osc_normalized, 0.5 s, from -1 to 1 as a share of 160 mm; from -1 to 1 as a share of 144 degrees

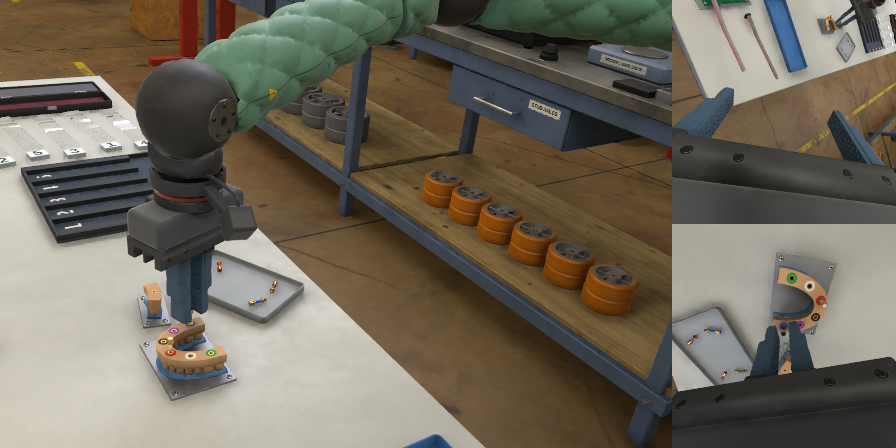R 922 -546 851, 0 0 -100, 98 21 0, 13. L 799 32 1055, 26 -69 -68, -65 -64 40, 110. Camera 1231 -39 1255, -63 -63 -45, -73 67 9

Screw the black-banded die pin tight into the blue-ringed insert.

[0.000, 0.005, -0.004, 0.001, -0.001, 0.414, 0.82, 0.000, 0.000, 0.000, 0.000, 0.000, 0.000, -1.00]
